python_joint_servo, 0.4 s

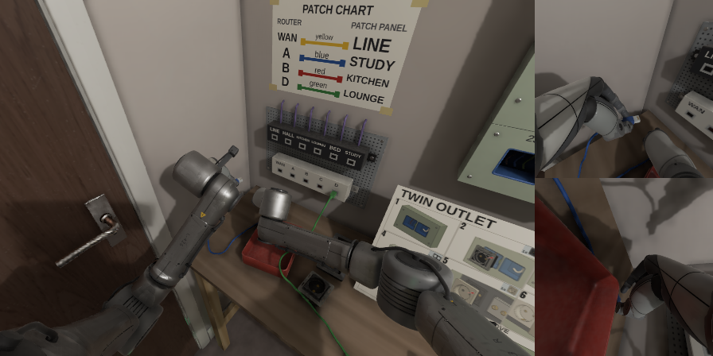R joints 66 -1 -79 58 16 -47 17, 731 216 824, 57 -24 -79, 39 92 0, 11, tips 15 31 135, 17 70 135, 6 47 80, -10 43 71. L joints 22 24 -9 124 -1 -98 87, 644 316 989, 51 -33 -80, -56 -83 -2, 2, tips 16 -37 134, 18 -62 135, 7 -49 68, -11 -46 60. Torso joints 717. Base. Head 19 37. Camera 138 31 1430, 75 26 -60, 32 -95 0
right.servo_j([1.143, -0.016, -1.370, 1.020, 0.288, -0.819, 0.303])
right.gripper.move(0.011)
right.move_thumb(0.015, 0.031, 0.135)
right.move_index(0.017, 0.070, 0.135)
right.move_middle(0.006, 0.047, 0.080)
right.move_ring(-0.010, 0.043, 0.071)
left.servo_j([0.388, 0.416, -0.163, 2.170, -0.014, -1.713, 1.511])
left.gripper.move(0.002)
left.move_thumb(0.016, -0.037, 0.134)
left.move_index(0.018, -0.062, 0.135)
left.move_middle(0.007, -0.049, 0.068)
left.move_ring(-0.011, -0.046, 0.060)
torso.move(0.717)
base.move(0.000, 0.000, 0.000)
head.move(0.331, 0.642)

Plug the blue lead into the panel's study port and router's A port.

right.servo_j([1.150, -0.023, -1.414, 0.978, 0.292, -0.776, 0.339])
right.move_thumb(0.015, 0.032, 0.135)
left.servo_j([0.390, 0.417, -0.162, 2.169, -0.012, -1.714, 1.511])
left.gripper.move(0.000)
left.move_thumb(0.018, -0.052, 0.129)
left.move_index(0.019, -0.047, 0.130)
left.move_ring(-0.011, -0.047, 0.060)
torso.move(0.716)
